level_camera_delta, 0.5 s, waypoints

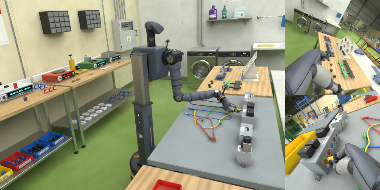R 677 731 1593, 79 50 -37, -43 0 -90, 0, tips 12 50 122, 22 40 122, 6 54 127, -10 43 56, -22 42 51. L 363 393 2273, 84 45 -31, -36 2 -93, 96, tips 15 12 123, 21 -106 124, 4 -106 125, -13 -107 122, -28 -104 102. Base. Camera 778, -3 33 94, 100 8 0

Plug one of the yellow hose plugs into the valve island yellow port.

R502501499500500500500t508533479i495489493m499477485r500500501l500500500 L501500499500500500500 B500500500
